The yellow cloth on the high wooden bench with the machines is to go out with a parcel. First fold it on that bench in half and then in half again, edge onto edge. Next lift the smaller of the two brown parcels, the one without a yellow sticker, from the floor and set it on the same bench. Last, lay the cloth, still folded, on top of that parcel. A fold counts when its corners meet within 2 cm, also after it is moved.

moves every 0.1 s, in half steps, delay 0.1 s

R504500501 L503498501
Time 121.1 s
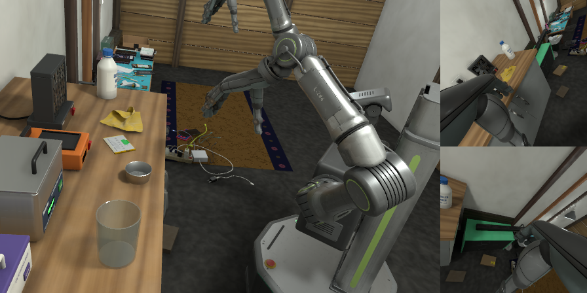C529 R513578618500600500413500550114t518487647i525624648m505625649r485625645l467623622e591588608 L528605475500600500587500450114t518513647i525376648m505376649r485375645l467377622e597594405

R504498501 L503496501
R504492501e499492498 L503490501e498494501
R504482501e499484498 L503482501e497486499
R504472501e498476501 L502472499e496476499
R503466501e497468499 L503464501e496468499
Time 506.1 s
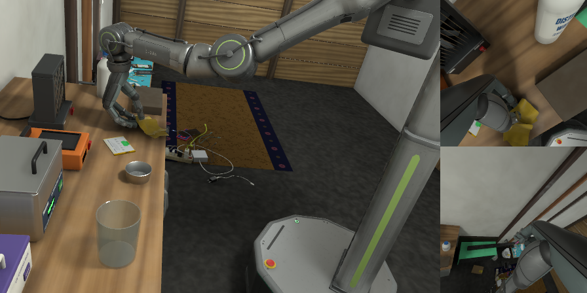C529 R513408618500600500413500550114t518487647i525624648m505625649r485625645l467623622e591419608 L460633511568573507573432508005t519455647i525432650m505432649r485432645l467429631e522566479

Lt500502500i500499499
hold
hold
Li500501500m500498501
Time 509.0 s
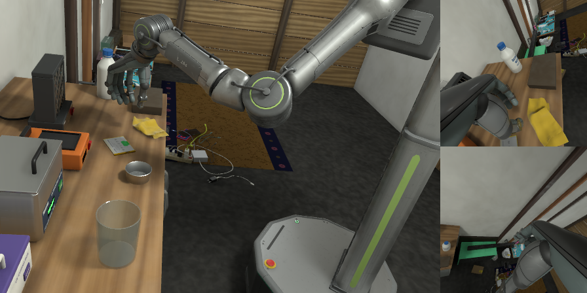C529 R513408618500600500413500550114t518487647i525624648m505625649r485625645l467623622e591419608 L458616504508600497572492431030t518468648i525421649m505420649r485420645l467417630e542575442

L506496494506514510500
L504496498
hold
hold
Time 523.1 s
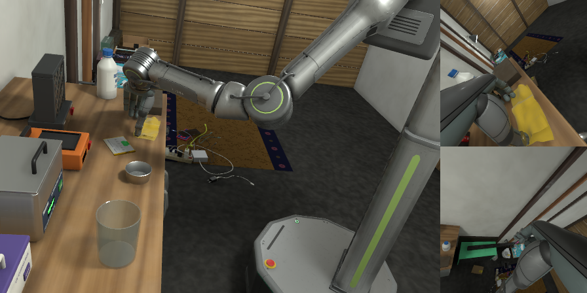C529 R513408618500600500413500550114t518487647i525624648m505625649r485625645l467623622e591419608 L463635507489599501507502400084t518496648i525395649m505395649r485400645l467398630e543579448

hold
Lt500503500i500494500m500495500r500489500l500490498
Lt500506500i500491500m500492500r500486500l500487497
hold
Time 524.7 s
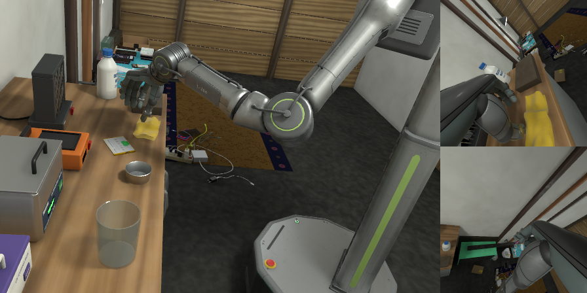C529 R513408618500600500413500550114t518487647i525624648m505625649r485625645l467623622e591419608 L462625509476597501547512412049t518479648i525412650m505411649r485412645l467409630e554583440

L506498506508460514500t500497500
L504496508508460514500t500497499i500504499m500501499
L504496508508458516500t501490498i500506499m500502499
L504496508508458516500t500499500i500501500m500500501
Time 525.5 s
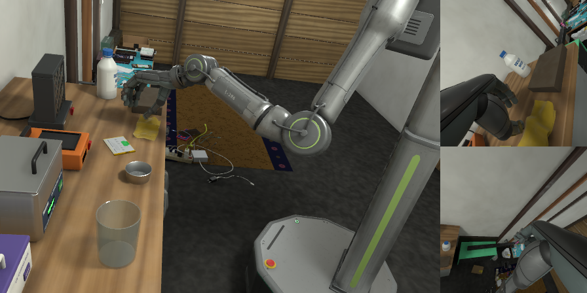C529 R513408618500600500413500550114t518487647i525624648m505625649r485625645l467623622e591419608 L462625511461592494579529446040t518473648i525416650m505415649r485415645l467412630e570595449

L504498508506458514500
L504498508506458514500
L504498508506458514500
L502498510506460514500
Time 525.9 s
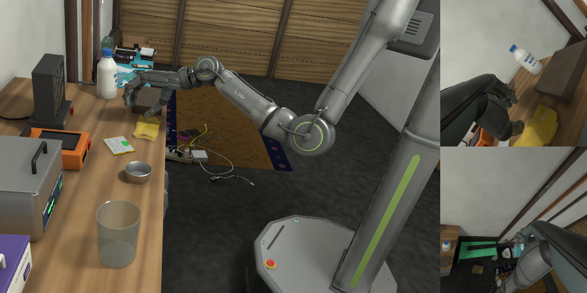C529 R513409618500600500413500550114t518487647i525624648m505625649r485625645l467623622e591419608 L462624511456589488587538467040t518473648i525415649m505415649r485415645l467412630e576600459

L502498508506462514500
L502500508506466512500
L502498506504474508500
L502498504502484506500
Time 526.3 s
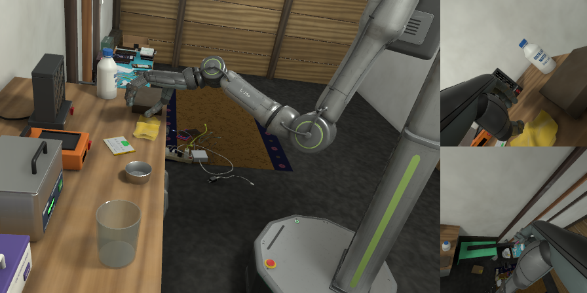C529 R513409618500600500413500550114t518487647i525624648m505625649r485625645l467623622e591419608 L461624512453586482588545488040t518473648i525415649m505415649r485415645l467412630e580603470

hold
hold
hold
hold
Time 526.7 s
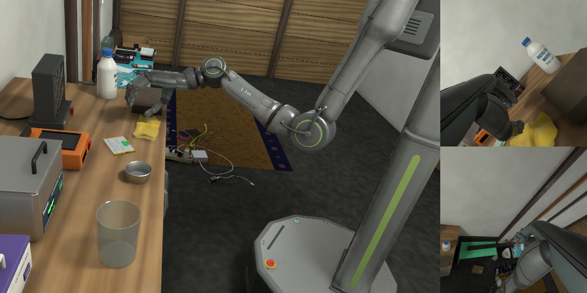C529 R513409618500600500413500550114t518487647i525624648m505625649r485625645l467623622e591419608 L461624512452586480588547493040t518473648i525415649m505415649r485415645l467412630e581603474

hold
L504496500498508496500t500503500i500497500m500497500r500497500l500497500
L504496498496516490500t500507500i500494500m500493500r500493500l500494500
L504496494494526486500t500510500i500491500m500490500r500490500l500492500
L504496492495532482500t500511500i500490500m500489500r500490499l500491500
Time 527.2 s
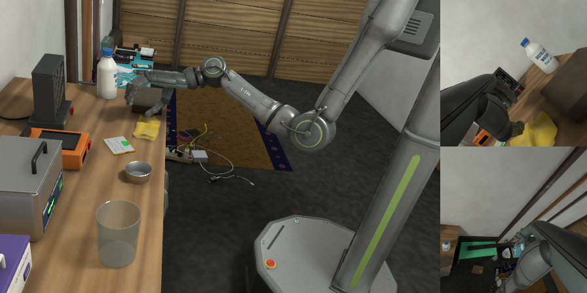C529 R513409618500600500413500550114t518487647i525624648m505625649r485625645l467623622e591419608 L461624513454586481589545489046t518476648i525412649m505412649r485411645l467409630e581603472

L504494490495538480500t500511500i500489500m500490500r500490500l500489500
L504492492495540480500r500493500
L504494492495540480500
L504494494497540480500
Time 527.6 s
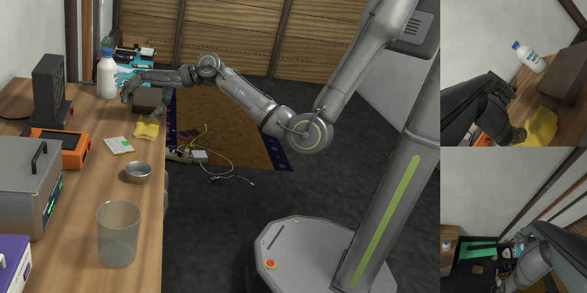C529 R513408618500600500413500550114t518487647i525624648m505625649r485625645l467623622e591419608 L462624511460591486589534469071t518489648i525399649m505400649r485399645l467396630e575600462

L504492492497540478500
L504492492495542478500
L504492492495542478500
L504494494495540478500
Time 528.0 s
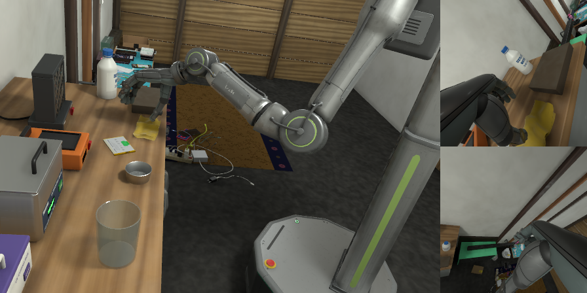C529 R513408618500600500413500550114t518487647i525624648m505625649r485625645l467623622e591419608 L463624510469595492582522448073t518490648i525398649m505399649r485398645l467395630e568595451

L504494494495540478500
L504494494495540480500
L502494492495540480500
L502492494497538480500
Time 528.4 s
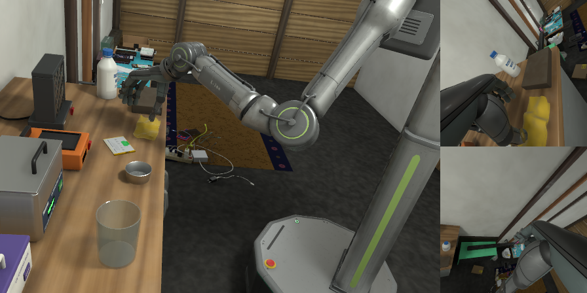C529 R513408618500600500413500550114t518487647i525624648m505625649r485625645l467623622e591419608 L464624509479598494570510429074t518490648i525398649m505399649r485398645l467395630e559588444

L502494496497532482500
L504494496498526486500
hold
hold
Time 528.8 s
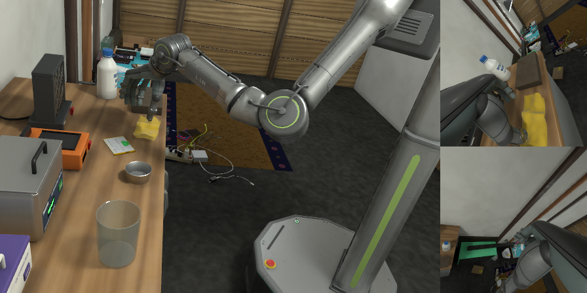C529 R513408618500600500413500550114t518487647i525624648m505625649r485625645l467623622e591419608 L464623508488599495555502416074t518490648i525398649m505399649r485398645l467395630e552583442

L502496502500502498500
hold
hold
hold
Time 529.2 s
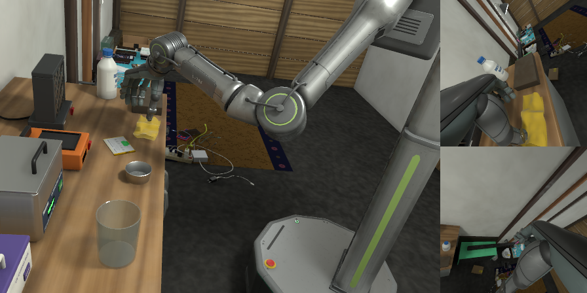C529 R513408618500600500413500550114t518487647i525624648m505625649r485625645l467623622e591419608 L464623508490599495552501414074t518490648i525398649m505399649r485398645l467395630e550582442

L510512504t500499500i500501500r500501500l500501500
L516528508
L520544511
L516548510
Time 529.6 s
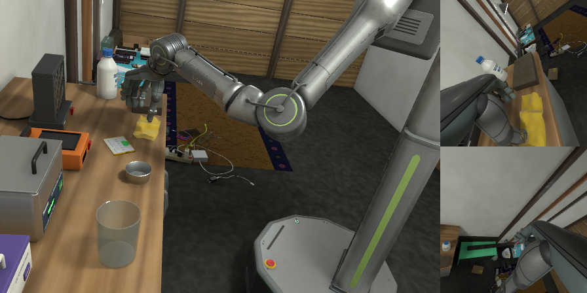C529 R513408618500600500413500550114t518487647i525624648m505625649r485625645l467623622e591419608 L465625509491599495552501414073t518490648i525399649m505399649r485398645l467396630e551583443

L510546506
L508538502
L504522502
hold
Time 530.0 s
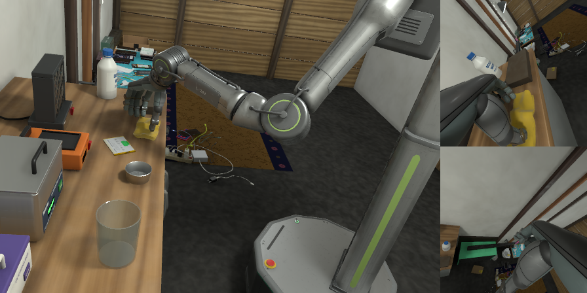C529 R513408618500600500413500550114t518487647i525624648m505625649r485625645l467623622e591419608 L467633510490599495552501415072t518489648i525399649m505399649r485399645l467396630e555586446

hold
hold
hold
L502500500
L502502500
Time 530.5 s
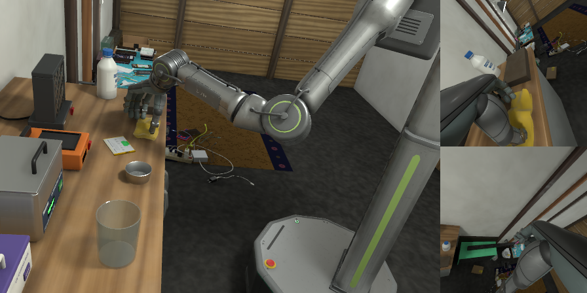C529 R513408618500600500413500550114t518487647i525624648m505625649r485625645l467623622e591419608 L467635510490599495552501415072t518489648i525399649m505399649r485399645l467396630e555587446

L502504500
hold
L502504500
hold
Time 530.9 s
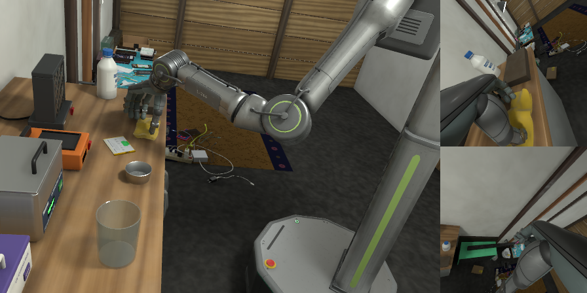C529 R513408618500600500413500550114t518487647i525624648m505625649r485625645l467623622e591419608 L467635510490599495552501414072t518490648i525399649m505399649r485399645l467396630e555587447

hold
L504504496t500504500i499495500m500497500r500496500l500497500
L506504494498498498500t500508500i499491500m500493500r500493500l500494499
L508504490t500513500i499486500m500490500r500490500l500492497
L508504490t501514500i500486499m500491500r500492500l500493497
L508504490t501511499i501489499
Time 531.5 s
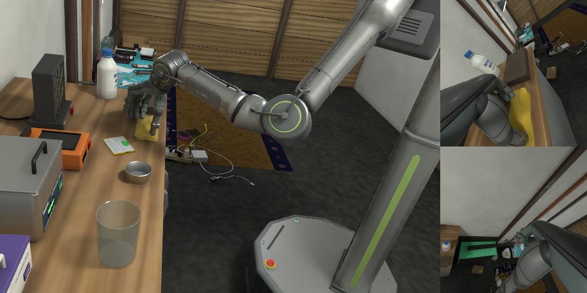C529 R513409618500600500413500550114t518487647i525624648m505625649r485625645l467623622e591419608 L467635510491599495552501415087t517497648i524391650m505392649r485392645l468391629e555587446

L506502492t501507499l499495498
L506502492500500500500t501498500i501502500m500502499r500502500l499499500
L506502492t500486502i500508502m500504500r500505500l499502501
L506504494t500477502i500514502m500506500
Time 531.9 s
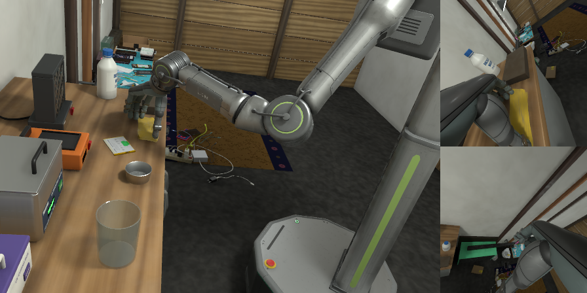C529 R513408618500600500413500550114t518487647i525624648m505625649r485625645l467623622e591419608 L468636508491599495552500415103t518506648i525382649m505388649r485388645l468388628e556587445

Lt501477501i500514501m500505500
Lt501487500i500509500r500502500l500501501
Lt501496500m500503500r500504500l500503501
Lt501499499i500503500m500504500r500506500l500506501
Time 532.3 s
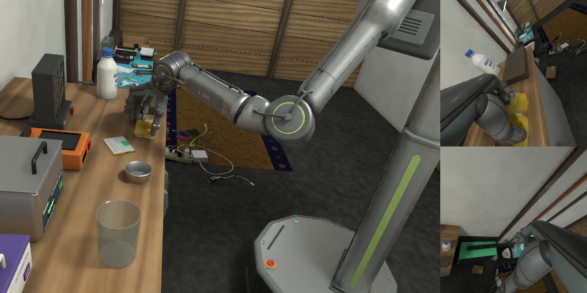C529 R513408618500600500413500550114t518487647i525624648m505625649r485625645l467623622e591419608 L468635508491599495552501415075t517487649i524394650m505394649r485392645l467391629e556586444

Lt501501499i500502500r500506500
Lt501502499r500505500l500504500
Lt501500500i501503500m500503500r500505500l500504500
Lt501501500
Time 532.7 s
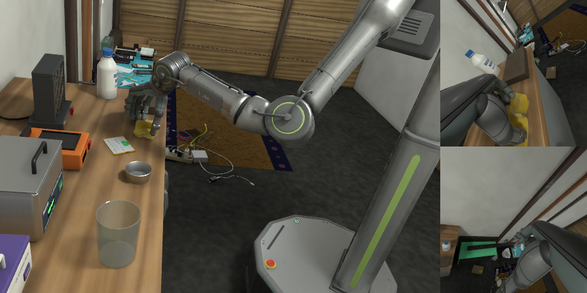C529 R513409618500600500413500550114t518487647i525624648m505625649r485625645l467623622e591419608 L468635508491599496552501415074t517488648i524395650m505397649r485399645l467397630e556586444

L504500496r500503500l500503500
L504496496
Lm500501500
L502496498t500501500
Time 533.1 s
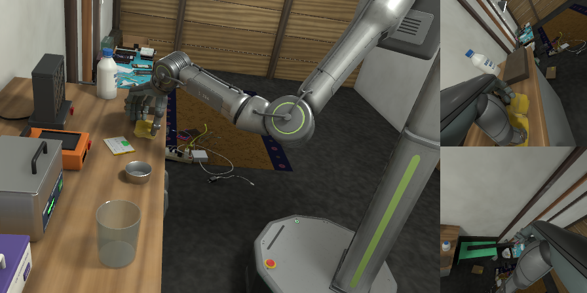C529 R513409618500600500413500550114t518487647i525624648m505625649r485625645l467623622e591419608 L468635508491599495552501415073t518489648i525396650m505400649r485403645l467401630e557586444

Lr500501500
Ll500501500
hold
hold
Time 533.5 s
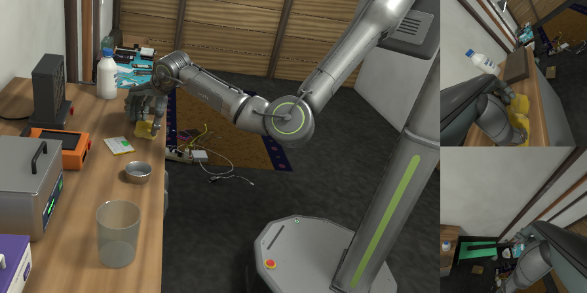C529 R513408618500600500413500550114t518487647i525624648m505625649r485625645l467623622e591419608 L468635507491599495552500415073t518490648i525398650m505400649r485404645l468402630e556586444

L502474502500502500500t501491500i500505500m500503500
L498452502500504500500t501476498i499513499m500507499
L486432498502514498500t502462492i499521497m500511498r500502500l500501500
L476430493502522494500t503461489i499523496m500515497r500505500l500505500
L468442491502530492500t499510502i500498501m500499501r500501500l500502500
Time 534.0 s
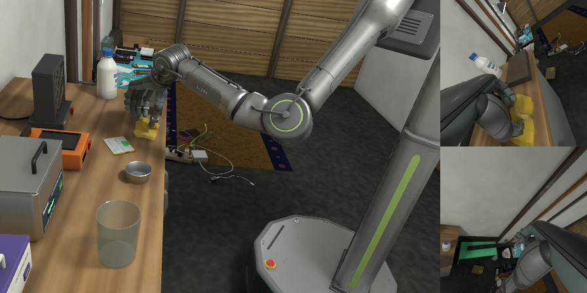C529 R513408618500600500413500550114t518487647i525624648m505625649r485625645l467623622e591419608 L468629507491599495550501413039t519467646i525411649m505408648r485405645l468402630e554584442

L474464493502524492500t498523506i501493502m500498502r500503500l500504500
L486482496t498522506i501494502m500501502r500507500l500506500
Lt499508501i500499500m500502500r500505500l500504500
Lm500501500
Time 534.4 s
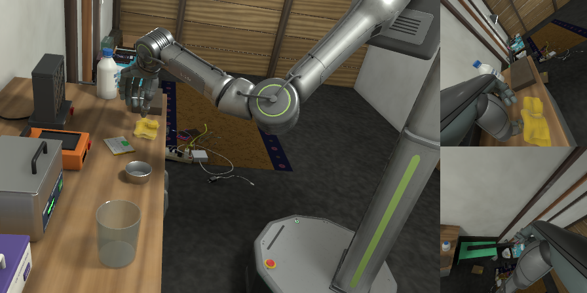C529 R513409618500600500413500550114t518487647i525624648m505625649r485625645l467623622e591419608 L463622506495600498537500407044t518473648i525413649m505411649r485410645l468408630e545577441

Lt500502500i500499500
L502496500500502500500
L496492498500506500500
L486486496500512498500
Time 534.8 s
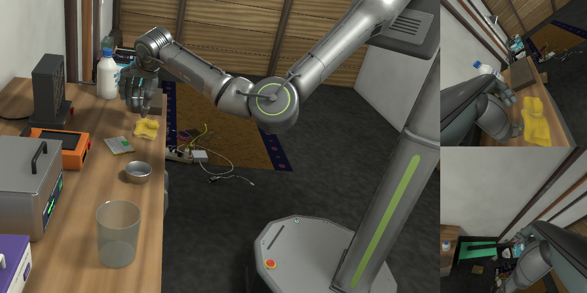C529 R513408618500600500413500550114t518487647i525624648m505625649r485625645l467623622e591419608 L463622506495600498537500407045t518476648i525413649m505412649r485412645l468410630e545577441

L476480491502520494500
L472476489502526494500
L472478489502526494500
L478480493502522494500
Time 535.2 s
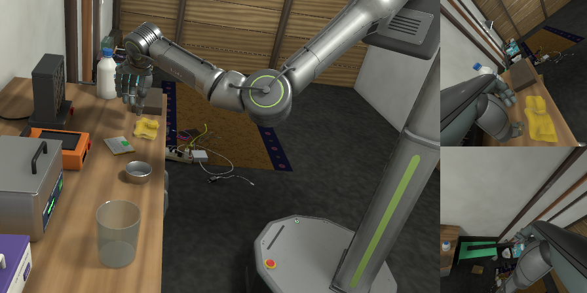C529 R513408618500600500413500550114t518487647i525624648m505625649r485625645l467623622e591419608 L459620505497600499527500404046t518476648i525413649m505412649r485412645l468410630e539573442

hold
hold
hold
L504496500
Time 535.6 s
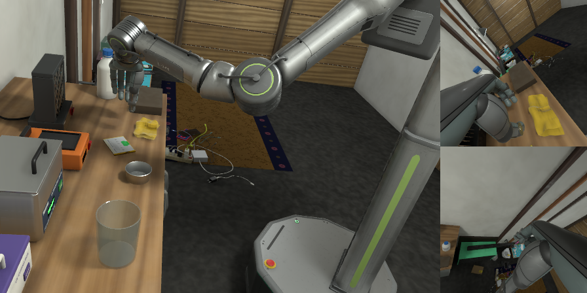C529 R513408618500600500413500550114t518487647i525624648m505625649r485625645l467623622e591419608 L456618504500600500518500402046t518476648i525413649m505412649r485412645l468410630e534569445

hold
Lt500501500i500499500m500499500r500499500l500499500
L508502502498496502500t500505500i500495500m500496500r500495500l500495500
L516508504498488506500m500495500
L528516507496478508500
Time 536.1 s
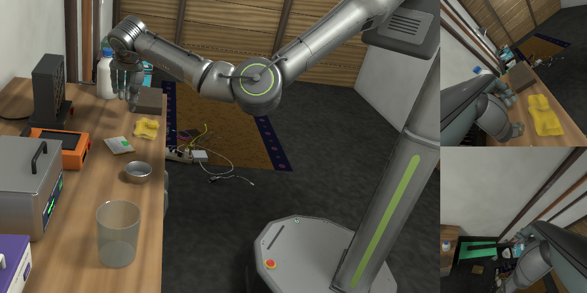C529 R513408618500600500413500550114t518487647i525624648m505625649r485625645l467623622e591419608 L457618504500600500518500402048t518477648i525411649m505411649r485411645l468408630e534569445

L536520509496472512500
L542524511496468512500
L544530513496466514500
L542540513496466514500
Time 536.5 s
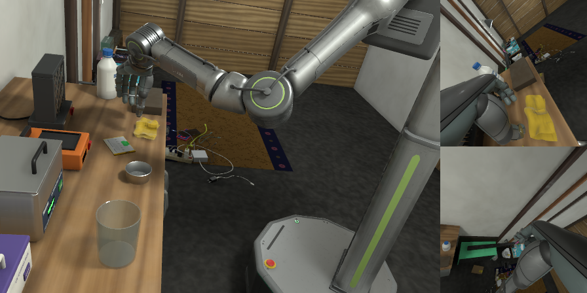C529 R513408618500600500413500550114t518487647i525624648m505625649r485625645l467623622e591419608 L461621505495600497533499405055t518481648i525408649m505407649r485407645l468405630e543575441

L536554513496470512500
L528558511498480508500
L518554507498488506500
L510538502
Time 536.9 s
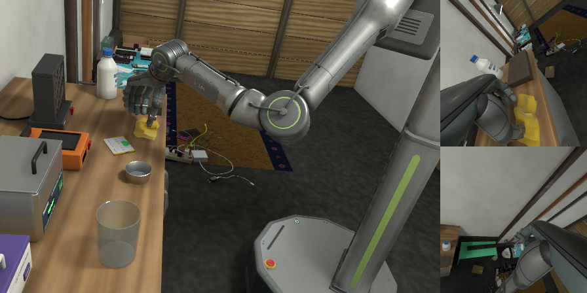C529 R513408618500600500413500550114t518487647i525624648m505625649r485625645l467623622e591419608 L467630507489599493549499413055t518481648i525408649m505407649r485407645l468405630e554584443

L506518502500498502500
L504504500
hold
hold
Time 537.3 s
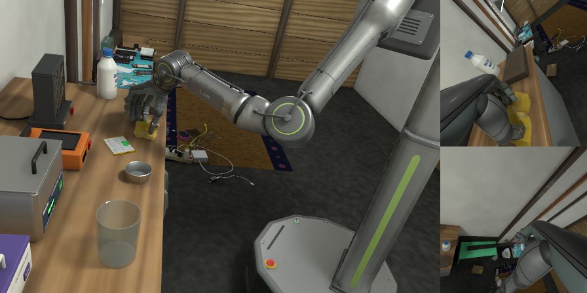C529 R513408618500600500413500550114t518487647i525624648m505625649r485625645l467623622e591419608 L468635507488599492551500414055t518481648i525408649m505407649r485407645l468405630e557587444

L502498500
hold
L502500500
L502502500
L502502500
L502502500
